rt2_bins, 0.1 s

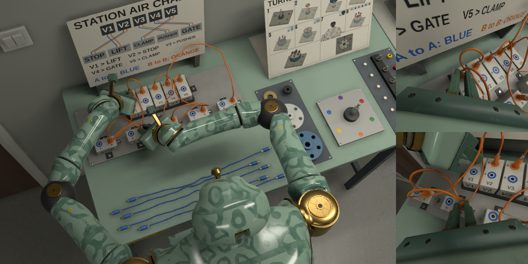R 566 84 63, 59 34 -73, 50 -87 0, 12. L 698 94 78, 52 -45 -73, -65 -76 0, 12. Base. Camera -51 175 1461, 36 -17 -92, -36 -93 3

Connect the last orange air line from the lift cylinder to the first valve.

0 128 128 128 128 128 128 255 128 128 128 128 128 128 255 128 128 128
